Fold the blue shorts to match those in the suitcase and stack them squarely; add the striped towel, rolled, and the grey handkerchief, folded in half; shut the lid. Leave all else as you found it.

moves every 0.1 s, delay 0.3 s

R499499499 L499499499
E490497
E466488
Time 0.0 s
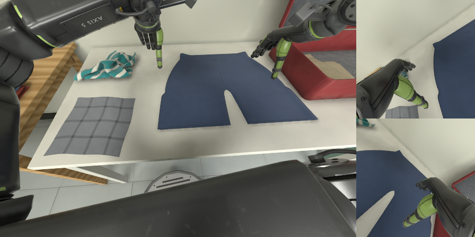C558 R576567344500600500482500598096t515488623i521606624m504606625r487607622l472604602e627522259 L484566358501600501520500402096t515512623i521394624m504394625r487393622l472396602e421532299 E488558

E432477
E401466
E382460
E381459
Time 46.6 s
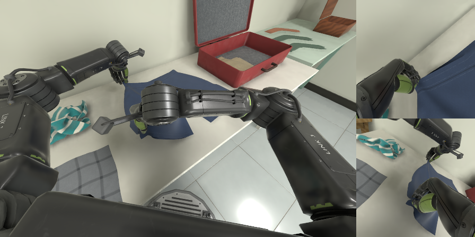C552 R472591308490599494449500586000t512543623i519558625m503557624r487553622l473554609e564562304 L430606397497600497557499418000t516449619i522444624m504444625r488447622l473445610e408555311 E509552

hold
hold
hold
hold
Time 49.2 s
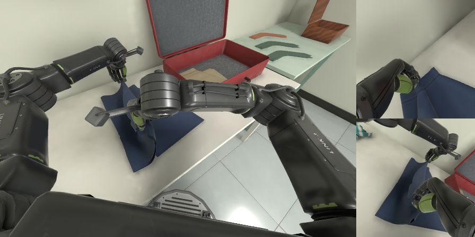C552 R472586308488599493449500586000t512543623i519558625m503557624r487553622l473554609e564560305 L429604396496600497557500418000t516449619i522444624m504444625r488447622l473445610e407554310 E509552

hold
hold
hold
R501499499
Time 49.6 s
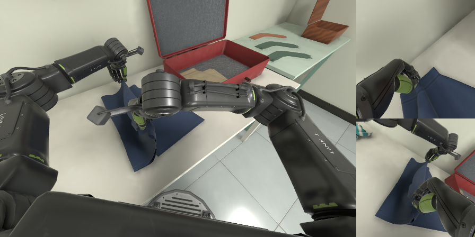C552 R472586308488599493449500586000t512543623i519558625m503557624r487553622l473554609e564560304 L430604397496600497557500418000t516449619i522444624m504444625r488447622l473445610e408554311 E509552

hold
hold
R504499502500500502500 L501499500500500502500
R509500505499500504500 L501499501500500503500
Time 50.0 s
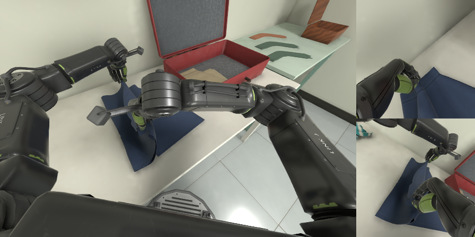C552 R472586308488599493449500586000t512543623i519558625m503557624r487553622l473554609e564560304 L430604397496600497557500418000t516449619i522444624m504444625r488447622l473445610e408554311 E509552

R515501510498500506500 L502499502500500505500
R518501514497500508500 L503499502500499507500
R520502515497500509500 L502499503500499508500
R520504515497499510500 L502500503499500508500
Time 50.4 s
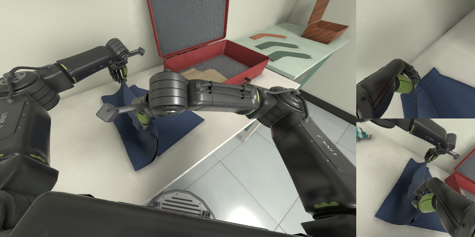C552 R475587311483598492449498586000t512543623i519558625m503557624r487553622l473554609e570563303 L430605398492600496557502418000t516449619i522444624m504444625r488447622l473445610e410554312 E509552

R519504515497499510500 L501500502499500508500
R519505515497500510500 L501500502500499508500
R519506514497500510500 L500500503500499508500
R519507514497500510500 L502501503500500508500
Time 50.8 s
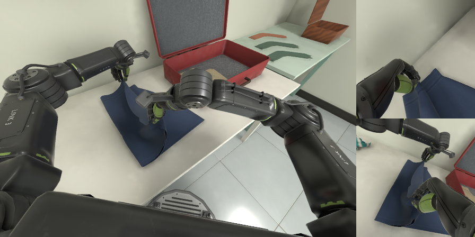C552 R483588318469594486449495586000t512543623i519558625m503557624r487553622l473554609e583571298 L430605399480598495557508418000t516449619i522444624m504444625r488447622l473445610e415554314 E509552

R518507515497500510500 L502502502500500508500
R518508515497499510500 L501502502500499508500
R517508514497499511500 L501502502500499508500
R517508513497499511500 L501501502499499508500
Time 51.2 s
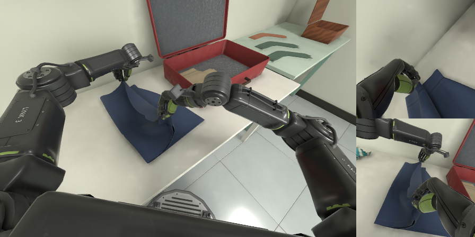C552 R489591323457589483449492586000t512543623i519558625m503557624r487553622l473554609e592578293 L429606401470595495556513418000t516449619i522444624m504444624r488447622l473445610e418554316 E509552

R517509512497499510500 L501502502499498508500
R516510512497499511500 L501502502500498508500
R515512513497499511500 L501503502500499507500
R514513513497499510500 L500503502500499507500
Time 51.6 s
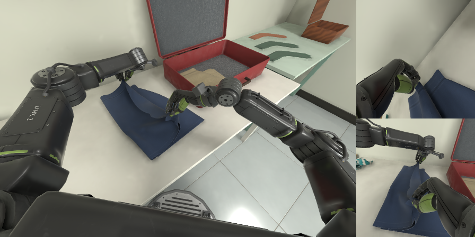C552 R497595330442578477449488585000t512543623i519558625m503557624r487553622l473554609e600586283 L429608402458590493556520419000t516449619i522444624m504444624r488447622l473445610e426556319 E509552

R514515512497499510500 L501503502499498507500
R513515511497499511500 L501503502499498508500
R513516511497499511500 L501504502500499508500
R512516511497499510500 L500504501500499507500
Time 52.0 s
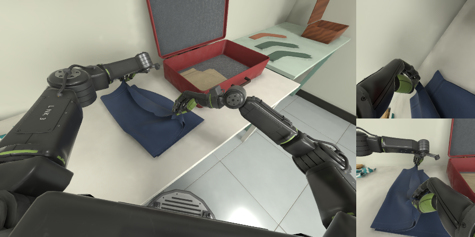C552 R502601336431567472450484585000t512543623i519558625m503557624r487553622l473554609e602593277 L429609403448585491555525421000t516449619i522444624m504445624r488447622l473445610e433558320 E509552

R509513508498499508500 L500503501500499506500
R506509505498500507500 L500502500500499504500
R504505503499500504500 L500500499
L500499499500500501500
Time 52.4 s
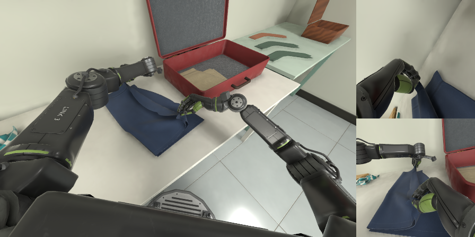C552 R507607340422555469451480585000t513543623i519558625m503557624r487553622l473554609e599600273 L428611404440579489554530421000t516449619i522444624m504445624r488447622l473445610e440561321 E509552

hold
hold
hold
hold
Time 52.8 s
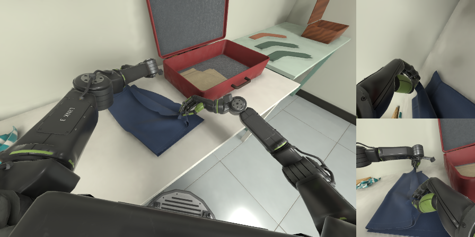C552 R508609341420551468452479585000t513543623i519558625m503557624r487553622l473554609e598602272 L428612404438578489554531422000t516449619i522444624m504445624r488447622l473445610e442562321 E509552

hold
Rt507529485i501481492m501491497r501499500 Lt503482490i498514494m500508496
R501498499500500499500t505517492i502488495m501496498r501503500l499503500 Lt501493497i498508497m500503498r500497500l499497500
Rt503499500i502498499m501502500r500507500l500506500 L500498499499500500500t500510503i499499500m500497500r500493500l500494500
Rt502490501i501503500m501504500r500508500l501507500 Lt499519505i500495501m501494501r500492500l499492500
Rt501489501i500504500m500504500r500506500l500507500 Lt499521505i499496501m501494501r500494500l500494500
Rt501490501i500504500 L500499498
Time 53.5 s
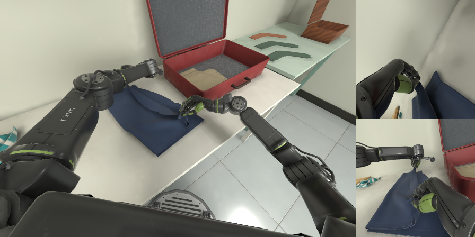C552 R508609341421552468452479585001t514542623i521558625m504558625r488556622l472557609e598601273 L428612405438578488554531421000t516450620i522443625m504444625r488444622l472442609e443562321 E509552

Rt500496501i500502500 Lt500504501m500499500
Rt500497500i500503500m500503500r500504500l500504500 Lt500502500i500496500m500497500r500497500l500496500
Lr500497500
Rt500499500
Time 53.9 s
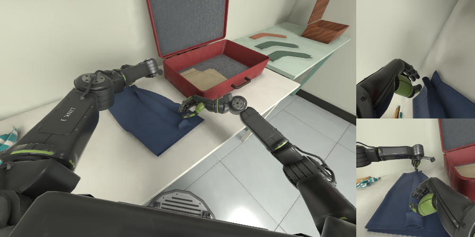C552 R508609341421552468452479585017t515530624i521562625m504562625r488562622l472564609e598601273 L428612404438578488554530421016t515470625i521439626m504438625r487438622l472436610e443562321 E509552

hold
Rt500497500i500503500m500503500r500503500l500503500 Lt500504500i500497500m500497500r500496500l500497500
Rt500497500
hold
Ri500501500
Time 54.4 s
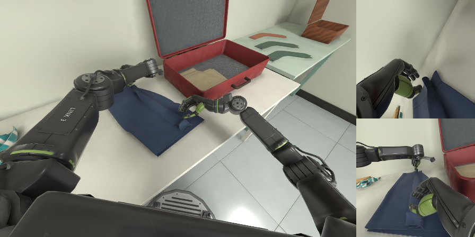C552 R508609341421552468452479585021t515529624i521564625m504565625r487566622l472567609e598601273 L428612404438578488554530421020t515471624i521435626m504435625r487435622l472432610e443562321 E509552

Rt500497500i500503500m500503500r500502500l500503500 Lt500502500i500498500m500497500r500498500l500498500
hold
Rt500498500 Li500498500
hold
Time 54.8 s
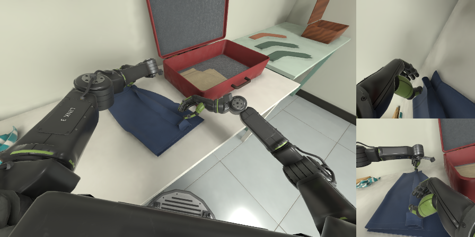C552 R508609341421552468452479585028t515525624i521568625m504568625r487569622l472571609e598601273 L428612404438578488554530421028t515475624i521432626m504432625r487431622l472429610e443562321 E509552

Rt500499500i500501500m500501500r500502500l500501500 L500498499t500501500i500498500m500499500r500499500l500498500
R504496500501500499500e504494502 L503495502501500499500
R510491502501500498500t500496500i500503500m500503500r500503500l500503500 L506491505501500497500t500504500i500497500m500497500r500497500l500496500
R516486504502501496500 L510486507501501496500r500497500
R518483504503501494500t500494500i500506500m500506500r500506500l500506500 L511483509501502495500t500505500i500495500m500495500r500495500l500495500
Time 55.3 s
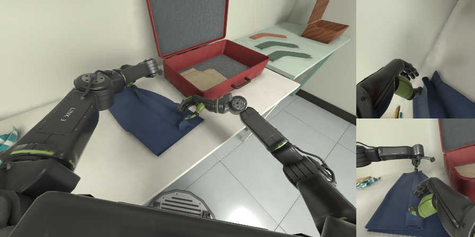C552 R509608342421553468452479585032t515523624i521571625m504571625r487572622l472573609e599600273 L429611405439578488554530422032t515477624i521429626m504429626r487429622l472427610e444562321 E509552

R514480502504502492500 L508480506502502493500t500505500m500495500r500495500
R508479498505502490500t500495500i500505500m500505500r500505500l500505500 L504480502503502491500t501505500i500496500m500495500r500496500l500496500
R504479496506502487500t500495500i500505500m500505500r500505500l500505500 L500480498504502490500t501506500i500495500m500495500r500495500l500495500
R502480495506502486500t501495500i500505500m500505500r500505500l501505500 L499481494503503489500i500495500m500496500r500496500
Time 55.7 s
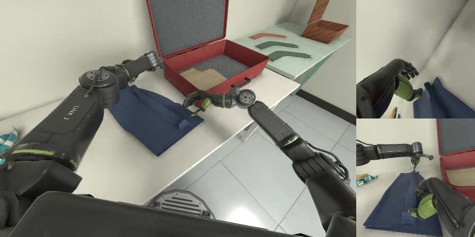C552 R515602343425560472452480585044t515518624i521576625m504577625r487577622l472579609e604594274 L433605409445583491555527421043t514482624i521424626m504424626r487424622l472421610e446558322 E509552

R500480494506503486500t501494500i500506500m500506500r500506500l501505500 L499482492503503488500t500506500i500493500m500494500r500493500l501496500
R499481494505503486500t500495500l500504500 L499483490503502489500r500495500l501496500
R499482495505502486500t500493500i500506500m500506500r500506500l500503500 L498484487503502489500t500507500i500494500m500493500r500493500l500493499
R499483496505502486500l500504499 L497484486504502489500l500495499
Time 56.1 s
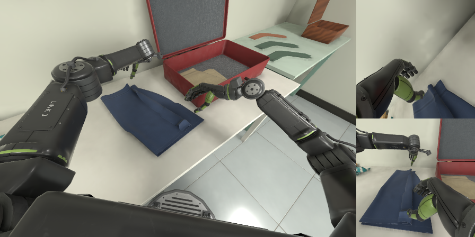C552 R517594342438576481451482586056t515511624i521583625m504583625r487583622l473586609e609584277 L434598408459591497555523420055t515488624i521418626m504418626r487417622l472416610e432552320 E509552

R498486496505502489500t500495500i500505500m500505500r500505500l500504499 L497487486503502491500t500505500i500495500m500495500r500495500l500496499
R498490497504501492500l500503499 L497490489502501494500t500503500l500498499
R499495498 L499494494500501497500
hold
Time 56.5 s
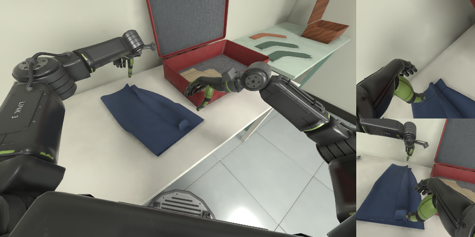C552 R518588341453587488451486586068t515505624i521588625m504589625r487589622l472590609e609577280 L434592403472596503556519419068t515494624i521412626m504411626r487411622l472409609e421549317 E509552

L501499499500500500500
R501499499500500500500
hold
hold
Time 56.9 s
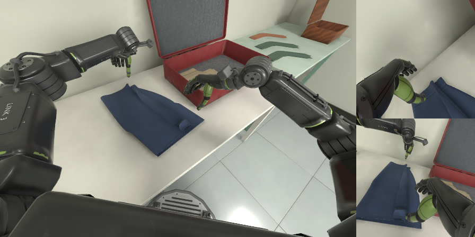C552 R517587341457590490451486586073t515503624i521591625m504591625r487591622l472593608e609574282 L433590401476597504556517419072t515497624i521409626m504409626r487409622l473411609e416548315 E509552

hold
B500499502
B501496510
B503491522
B504486533
